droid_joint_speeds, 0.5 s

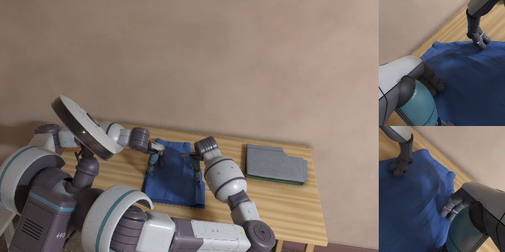R joints 97 43 -57 110 58 -72 23, 773 -85 27, 2 1 -100, 81 58 2, 69, tips 21 13 153, 30 103 155, 6 103 155. L joints 104 42 -71 125 40 -98 79, 698 88 28, 2 1 -100, -99 -13 -2, 70, tips 21 -13 153, 30 -103 155, 6 -103 154. Torso joints 268. Base. Camera -624 -811 1224, 75 42 -52, 51 -86 5

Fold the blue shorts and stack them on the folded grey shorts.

[0.00, 0.00, 0.00, 0.00, 0.00, 0.00, 0.00, 0.42, 0.000, 0.000, 0.000, 0.000, 0.000, 0.000, 0.000, 0.000, 0.000, -0.01, 0.02, 0.01, 0.02, 0.00, 0.01, -0.01, 0.41, 0.000, 0.000, 0.000, 0.000, 0.000, 0.000, 0.000, 0.000, 0.000, 0.000, 0.000, 0.000, 0.000]
